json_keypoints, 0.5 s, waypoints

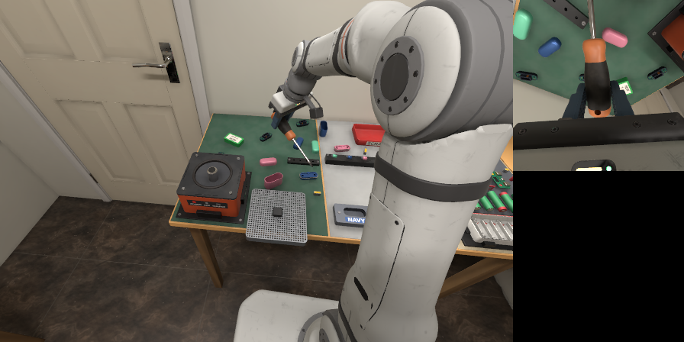R 592 171 155, 25 25 -94, -71 71 0, 33. Base. Head 8 48. Camera 2 161 579, 66 9 -74, 14 -99 0
{"arm": {"points": [562.1, 140.8, 266.9, 610.7, 151.8, 154.6, 573.4, 189.4, 154.6]}, "base": [0.0, 0.0, 0.000], "head": [0.140, 0.837]}

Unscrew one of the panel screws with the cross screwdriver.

{"arm": {"points": [560.9, 296.1, 290.4, 634.3, 285.7, 192.7, 624.2, 335.3, 193.0]}}
